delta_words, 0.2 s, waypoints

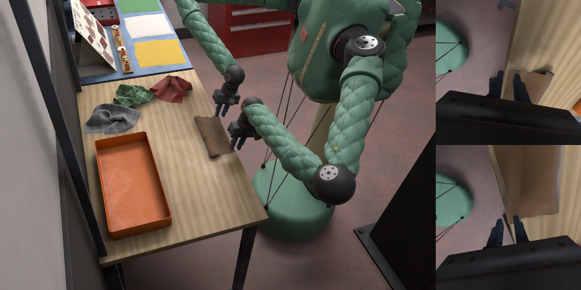R 70 1138 1300, -23 97 -7, -92 -24 -30, 22. L 133 1138 1096, -23 97 -7, -92 -24 -30, 22. Base. Camera 2011, 4 72 70, 100 -5 0

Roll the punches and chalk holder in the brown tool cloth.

R right 1 up 8 tipaway 0 L right 1 up 8 away 1 B500500500
